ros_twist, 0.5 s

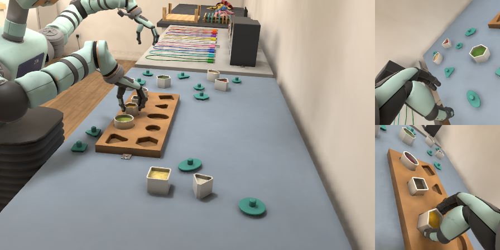R 546 -141 46, 1 0 -100, 86 50 1, 34, tips 13 16 104, 18 62 105, 4 62 105. L 503 378 141, 0 0 -100, -100 0 0, 49, tips 13 -9 104, 18 -70 105, 4 -70 105. Base. Camera 771 -1134 463, -4 91 -42, 100 7 5

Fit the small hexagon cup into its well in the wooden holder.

right_twist: {linear: {x: 0.000, y: -0.001, z: -0.023}, angular: {x: 0.00, y: 0.00, z: 0.00}}
right_gripper: {position: 0.019}
right_thumb: {thumb_x: 0.000, thumb_y: 0.000, thumb_z: 0.000}
right_index: {index_x: 0.000, index_y: 0.000, index_z: 0.000}
right_middle: {middle_x: 0.000, middle_y: 0.000, middle_z: 0.000}
left_twist: {linear: {x: -0.001, y: 0.001, z: 0.000}, angular: {x: 0.00, y: 0.00, z: 0.00}}
left_gripper: {position: 0.049}
left_thumb: {thumb_x: 0.000, thumb_y: 0.000, thumb_z: 0.000}
left_index: {index_x: 0.000, index_y: 0.000, index_z: 0.000}
left_middle: {middle_x: 0.000, middle_y: 0.000, middle_z: 0.000}
cmd_vel: {linear: {x: 0.000, y: 0.000}, angular: {z: 0.000}}
